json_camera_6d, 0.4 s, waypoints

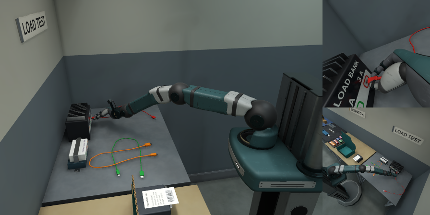R -382 56 1400, -92 39 6, -5 -26 96, 0, tips 10 37 124, 17 58 126, 6 45 63. Base. Camera 705, 0 -90 -43
{"arm": {"position": [-0.382, 0.056, 1.400], "rotation": [-0.394, -0.881, -0.261, -0.052, -0.262, 0.964], "gripper": 0.000, "thumb": [0.010, 0.037, 0.124], "index": [0.017, 0.058, 0.126], "middle": [0.006, 0.045, 0.063]}, "base": [0.000, 0.000, 0.000]}

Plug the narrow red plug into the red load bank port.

{"arm": {"position": [-0.386, 0.055, 1.397], "rotation": [-0.405, -0.880, -0.248, -0.049, -0.250, 0.967], "gripper": 0.000, "thumb": [0.018, 0.063, 0.113], "index": [0.021, 0.030, 0.113], "middle": [0.006, 0.045, 0.063]}, "base": [0.000, 0.000, 0.000]}
